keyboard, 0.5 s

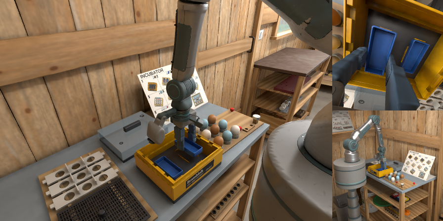R 39 497 598, 0 100 0, -75 0 -66, 49. Base. Camera 1420, -2 49 87, 100 5 0

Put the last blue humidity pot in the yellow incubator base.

> f25 x6
